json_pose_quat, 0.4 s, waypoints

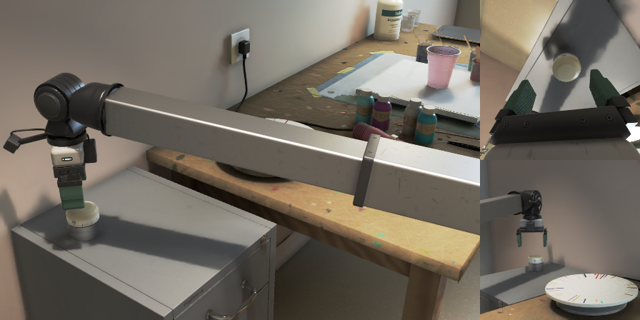R 932 812 93, 0 0 -100, 93 -36 0, 94. Camera -50 1068 669, 74 -47 -47, -54 -84 0
{"arm": {"position": [0.932, 0.812, 0.093], "rotation": [0.002, -0.824, -0.567, 0.000], "gripper": 0.094}}

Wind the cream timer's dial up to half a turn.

{"arm": {"position": [0.942, 0.800, 0.049]}}
